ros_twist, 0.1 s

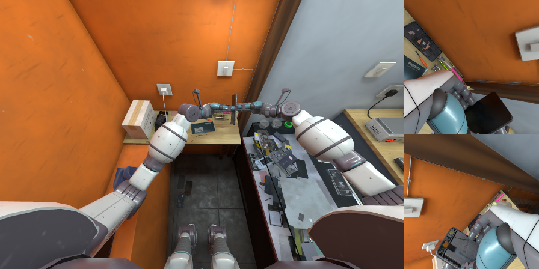R 659 -192 987, -1 100 1, 71 1 -71, 52, tips 21 25 153, 30 95 154, 6 98 155. L 655 -149 979, 2 -100 -2, -71 -3 71, 62, tips 21 -14 153, 30 -96 155, 6 -96 154. Camera 114 1 1525, 55 1 -83, 1 -100 0

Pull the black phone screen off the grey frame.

right_twist: {linear: {x: 0.000, y: 0.000, z: 0.000}, angular: {x: 0.00, y: 0.00, z: 0.00}}
right_gripper: {position: 0.037}
right_thumb: {thumb_x: 0.000, thumb_y: 0.000, thumb_z: 0.000}
right_index: {index_x: 0.000, index_y: 0.000, index_z: 0.000}
right_middle: {middle_x: 0.000, middle_y: 0.000, middle_z: 0.000}
left_twist: {linear: {x: 0.000, y: 0.000, z: 0.000}, angular: {x: 0.00, y: 0.00, z: 0.00}}
left_gripper: {position: 0.058}
left_thumb: {thumb_x: -0.003, thumb_y: -0.047, thumb_z: 0.002}
left_index: {index_x: 0.000, index_y: -0.012, index_z: 0.000}
left_middle: {middle_x: 0.000, middle_y: -0.026, middle_z: 0.001}
